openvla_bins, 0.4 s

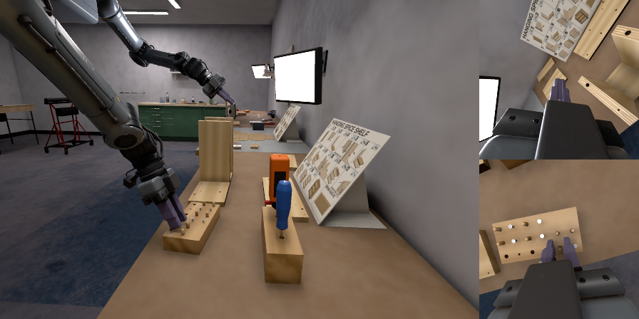R -154 151 580, 39 90 18, -19 27 -94, 20. L -32 -245 984, 76 65 4, -65 76 -6, 0. Base. Camera 1227, 2 -96 -28

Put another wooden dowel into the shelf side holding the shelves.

128 128 128 128 128 128 0 128 128 128 128 128 128 0 128 128 128
